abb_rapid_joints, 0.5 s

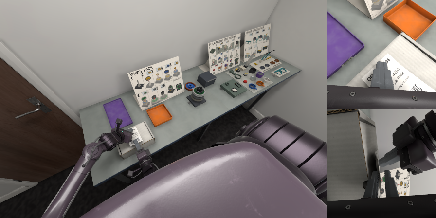R joints -11 4 -56 71 60 17 -70, 422 -29 954, 100 0 -8, 8 1 100, 12. L joints 19 21 -48 84 -28 -31 31, 512 -30 951, 43 -52 -73, -77 -63 -1, 0. Torso joints 946. Base. Head -30 54. Camera 115 -36 1648, 51 -30 -81, -50 -87 0
T_ROB_R: MoveAbsJ [-11.2,4.2,-55.6,71.0,59.6,16.9,-69.7], vmax, fine, tool0;
T_ROB_R: g_MoveTo 11.6;
T_ROB_L: MoveAbsJ [19.0,21.3,-47.8,84.4,-28.3,-31.2,31.4], vmax, fine, tool0;
T_ROB_L: g_MoveTo 0.0;
Set_torso [946.1];
Set_base [0.0,0.0,0.0];
Set_head [-30.1,53.9];

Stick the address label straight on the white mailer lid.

T_ROB_R: MoveAbsJ [-16.3,10.0,-58.6,78.6,63.3,17.1,-69.3], vmax, fine, tool0;
T_ROB_R: g_MoveTo 39.1;
T_ROB_L: MoveAbsJ [19.1,21.0,-48.0,83.6,-28.3,-31.2,31.3], vmax, fine, tool0;
T_ROB_L: g_MoveTo 0.2;
Set_base [0.1,-0.1,0.0];
